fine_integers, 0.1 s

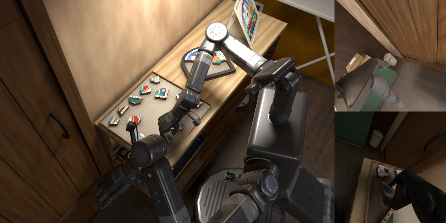R 430 2 43, 0 0 -100, 71 71 0, 19, tips 15 22 124, 15 68 125, 6 44 68, -10 41 60, -21 41 55. L 448 398 363, 0 -1 -100, -76 -65 1, 96, tips 15 12 123, 21 -106 124, 4 -106 125, -13 -107 122, -28 -104 102. Base. Camera 189 665 1240, 20 -54 -82, -95 -33 -1
43024,167,4253,-12034,-29008,-38,1880,1501,2200,12442,1474,6801,12550,626,4358,6795,-982,4059,6038,-2090,4066,5451,44771,39786,36322,28434,-13204,6,9600,1505,1203,12307,2109,-10566,12423,400,-10620,12530,-1253,-10690,12154,-2813,-10437,10222,0,0,0

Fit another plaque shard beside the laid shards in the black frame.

42917,-889,7051,-12912,-28623,-16,432,1595,3327,12233,1710,5708,12324,623,4358,6581,-982,4159,5738,-2090,4066,5251,44742,39789,36339,28445,-13208,6,9600,1505,1203,12307,2109,-10566,12423,400,-10620,12530,-1253,-10690,12154,-2813,-10437,10222,0,2,1
